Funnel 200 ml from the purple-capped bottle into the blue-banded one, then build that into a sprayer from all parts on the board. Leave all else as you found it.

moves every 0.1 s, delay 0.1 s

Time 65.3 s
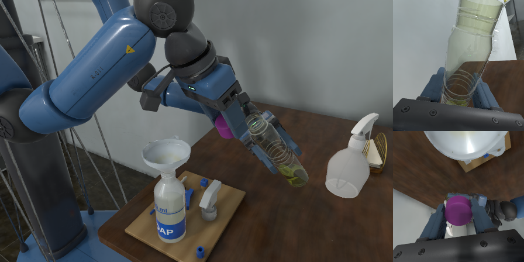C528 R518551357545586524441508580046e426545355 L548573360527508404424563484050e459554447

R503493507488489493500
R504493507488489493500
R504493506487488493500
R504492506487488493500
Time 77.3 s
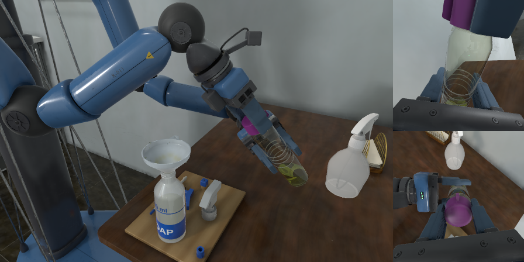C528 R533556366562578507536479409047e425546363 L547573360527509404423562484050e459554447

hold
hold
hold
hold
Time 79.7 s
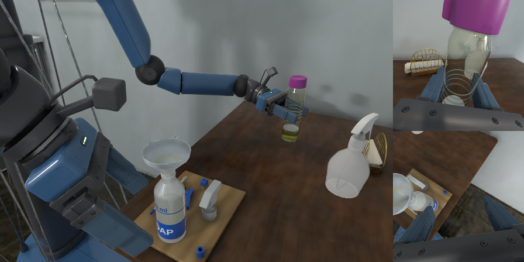C528 R484562311557582510521498402094e399555349 L582579429567517428427503432050e464553461

R491522487 L503517506500498501500
R495510494500501500500 L500513500
L500506499500499500540
L500502500500500500540
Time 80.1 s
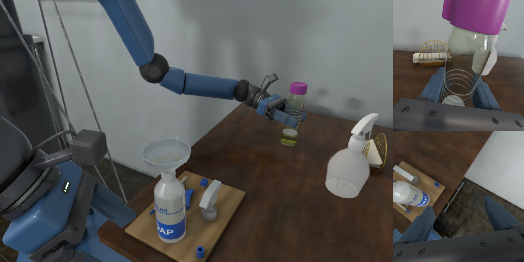C528 R480570306557582510520499402094e395556351 L584585432569518430429501430050e467551462

L499500500500500500540
R500500500 L500499500500500500540
L499500500500500500534
hold
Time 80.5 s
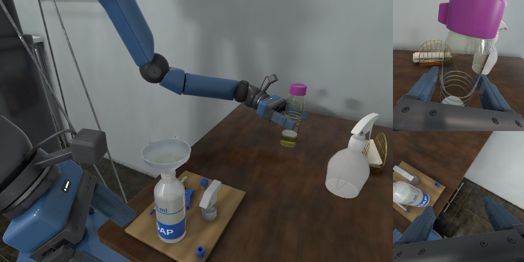C528 R480570306557582510520498402094e395556351 L584586432569518430429501430082e467551462

hold
hold
hold
hold
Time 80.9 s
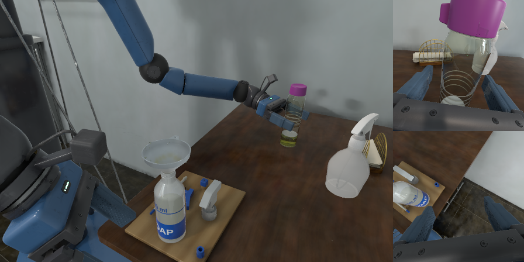C528 R480570306557582510520498402094e395556351 L583586432569518430429501430094e467551462

hold
hold
R501499500
hold
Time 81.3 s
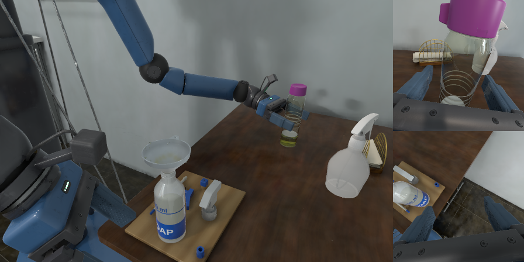C528 R480570306557582510520498402094e395556351 L583586432569518430429501430094e467551462

hold
L494498506
L486496514
L478494521
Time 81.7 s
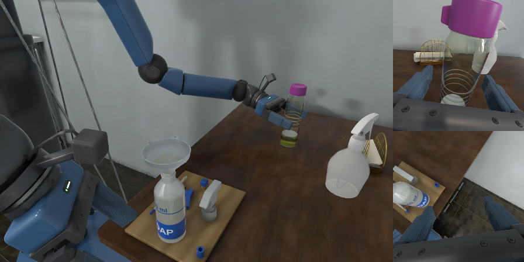C528 R480570306557582510520498402094e395556350 L582585434569518430429501430094e466552462

L472491523500500498500
L466486510503501490500
L462482494505502481500
L462480480507503474500
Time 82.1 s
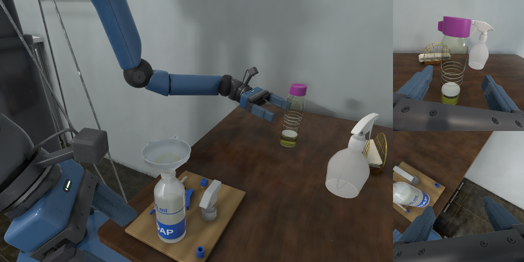C528 R480570306557582510520498402094e395556350 L566579440571511430429514431094e449556461

L464479471509503471500
L467479469509502469500
R500500500 L470480470509502468500
L473482471509501469500
